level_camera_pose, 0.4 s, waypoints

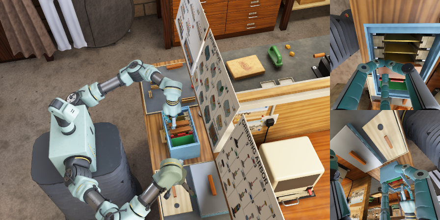R -31 1298 618, 8 93 36, -63 -23 74, 101, tips 0 -109 130, 29 16 146, -29 17 147. L -57 1388 963, -8 99 -8, 75 11 65, 16, tips 0 8 146, 7 -4 147, -28 -16 148. Base. Camera 1527, -5 80 60, 100 7 0
R492824404508593536437477574101t500500500i500500500m500500500 L486847491492599492575511565016t500500500i500500500m500500500 B500500500

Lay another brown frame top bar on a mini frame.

R492824404507593536437476574101 L486847491492599491576511564001t500494497i494500497m514509495
